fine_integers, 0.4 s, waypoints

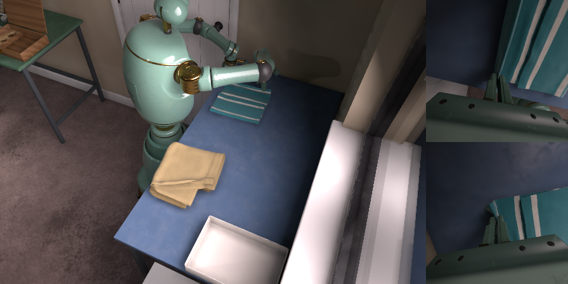R 552 -172 65, 11 -13 -99, -76 -64 0, 5. L 421 -16 65, 0 -1 -100, -77 -64 1, 5. Base. Camera -404 -1280 1338, 31 55 -77, 87 -49 0
55226,-17246,6479,27723,-12892,2360,504,42081,-1617,6498,28379,-13282,-25,546,0,0,0

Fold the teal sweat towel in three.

52883,-19047,7866,27703,-12886,2322,643,39751,-3439,7929,28372,-13283,-63,647,24,7,1
